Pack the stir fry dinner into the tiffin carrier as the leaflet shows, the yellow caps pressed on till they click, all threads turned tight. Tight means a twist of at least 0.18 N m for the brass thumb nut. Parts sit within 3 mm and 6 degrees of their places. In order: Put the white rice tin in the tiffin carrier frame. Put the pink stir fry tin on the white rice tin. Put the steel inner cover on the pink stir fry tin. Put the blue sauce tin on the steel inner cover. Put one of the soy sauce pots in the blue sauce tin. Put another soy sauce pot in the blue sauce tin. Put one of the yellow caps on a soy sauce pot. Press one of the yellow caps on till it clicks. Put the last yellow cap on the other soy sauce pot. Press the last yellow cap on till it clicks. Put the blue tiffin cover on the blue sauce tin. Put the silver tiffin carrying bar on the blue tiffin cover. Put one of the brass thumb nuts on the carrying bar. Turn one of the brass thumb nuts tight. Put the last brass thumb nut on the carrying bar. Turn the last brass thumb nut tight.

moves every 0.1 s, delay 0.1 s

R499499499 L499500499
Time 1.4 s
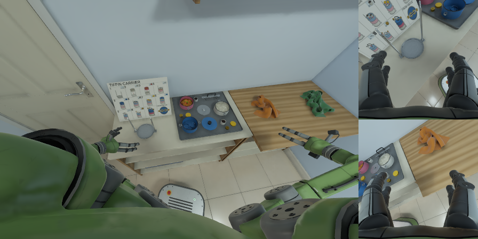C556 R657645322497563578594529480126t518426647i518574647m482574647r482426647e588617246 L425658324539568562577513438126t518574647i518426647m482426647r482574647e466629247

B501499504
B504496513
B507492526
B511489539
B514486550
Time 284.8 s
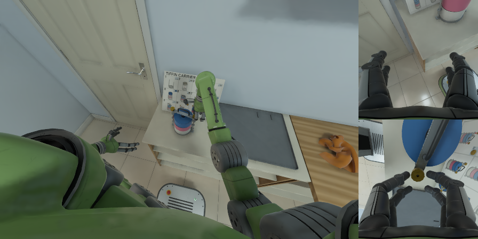C556 R529643354500600500490500599033t518476646i518524646m482522646r482478646e543601281 L425657324539568562577512438126t518574647i518426647m482426647r482574647e468614246

R497499506500449500500i500496500
R498499503500471500500t500504500i500496500
R500499499501498500500t500502499m500496499r500503499
R502499495501524500500t500505498i500494498m500493497r500507498
R503500493500542500500
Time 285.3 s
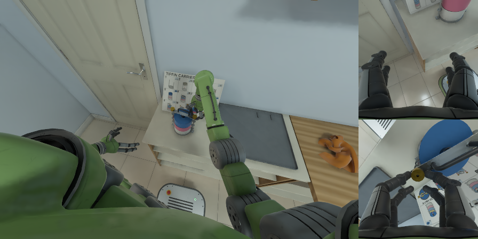C556 R528644356500600500444500583025t518479647i518520646m482516646r482483646e542602283 L425658324539568562577512438126t518574647i518426647m482426647r482574647e468614246

R503499492500549500500t500506499i500494498m500495499r500505499
R502499491500550500500m500497500
R500499491500550500500e501495492
R498499491500550500500t501505498
R497500492500550500500t501503499i500495499m500502501r500499501
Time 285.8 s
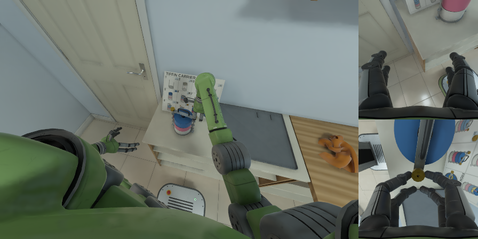C556 R529644352500600500531500595023t518481647i518520646m482510644r482489644e543598279 L426658324539568562577512438126t518574647i518426647m482426647r482574647e468614246

R496500493500550501500t501502499i500497499m500503501r500497501e500494495
R495499494500550501500m500503501e499495495 Le500504500
R495499495500544500500e499495496
R497499497500525500500t500504498i500494498m500499499r500501499e499497498
Ri500493498m500497499r500503499
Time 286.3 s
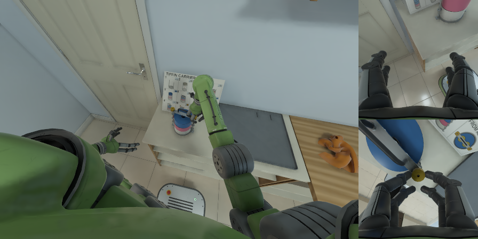C556 R526644350500600500592500538024t519481646i518521646m482513645r482486645e543596275 L426658324539568562577513438126t518574647i518426647m482426647r482574647e468615246

R501500499500501500500t500505499i500492498r500504499
hold
hold
hold
R499499498500511500500t500504499i500495499m500501501r500498501e499502501
R498500497500521500500t500503499i500496499m500503501r500496501
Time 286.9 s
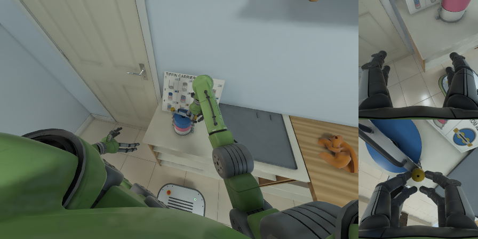C556 R526645350500600500593500536023t519481647i518520646m482510644r482490644e543595275 L426658324539568562577512438126t518574647i518426647m482426647r482574647e468615246

R498500498500516500500i500497499m500503501r500496501
R500500498500506500500t500502499m500503501r500496501
hold
Rt500505498i501493498m500498499r500502499
Ri501492498m500496499r500504499
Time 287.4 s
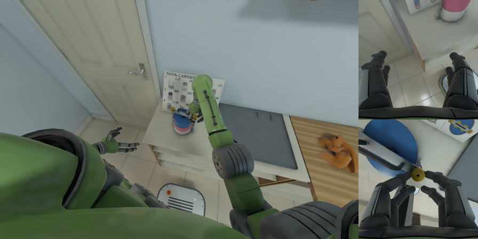C556 R525644349500600500599500516025t518480647i518520646m482513646r482486645e542595275 L426658324539568562577512438126t518574647i518426647m482426647r482574647e468615246

Rt500506499i501492498
Ri501492498m500498499r500503499
hold
Rt500504499i501495499r500501500
Rt500501499i500498499r500499500
R501499499500497499500t500499500i500501500m500501501
R503499500500482499500t500499500i500501500m500502501r500497501
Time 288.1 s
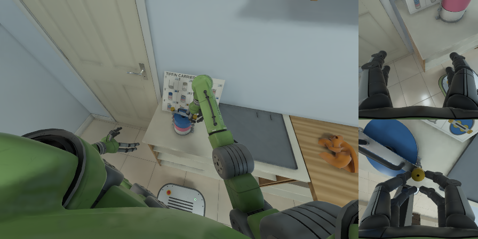C556 R525644349500600500598500518026t518479647i518521646m482509644r482489644e542595275 L426658324539568562577512438126t518574647i518426647m482426647r482574647e468615246

R506499501500466500500t500498500i500502500m500503501
R507500502500458500500t500497500i500502500m500504500r500496500e502510505 Le500499500
R506499503500456500500t500495500i500505500m500508501r500492501
R505499504500456500500t500498500i500503500m500511501r500491501
R504499504500457500500i500501500r500492501
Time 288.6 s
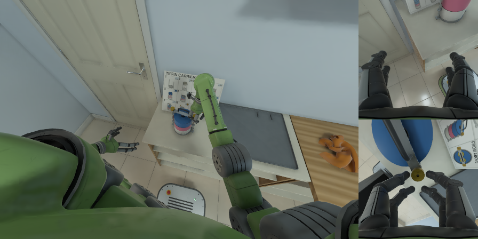C556 R528643351501600500566499575034t518475647i518525647m482516645r482483645e543597277 L425657324539568562577512438126t518574647i518426647m482426647r482574647e468614246

R503500505500457500500m500506501r500495501
R502499505500459500500t500504500i500497500m500498501r500502501
R502499503500474500500t500506500i500495500
Rt500506499i500495500m500495500r500504500
Rt500506500i500495500m500495500r500505500
